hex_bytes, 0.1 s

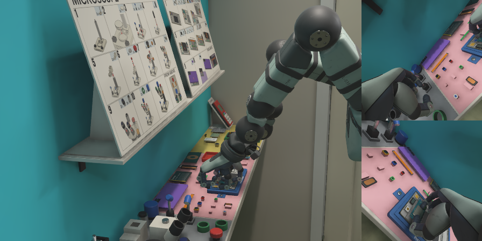R 121 567 1220, 1 100 0, -95 0 31, 11, tips 14 22 91, 15 54 92, 5 38 53, -9 36 47. L 65 504 1036, 1 100 -1, 96 -1 -30, 12, tips 14 -22 91, 14 -57 92, 5 -36 62, -8 -34 55. Base. Camera 591, -1 28 96, 100 5 0

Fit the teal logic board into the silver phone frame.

7FE7F480D80983F800FFF800800800800800800800800800800800800800800800800800800DAB800800800800800800800800800800800800800800800
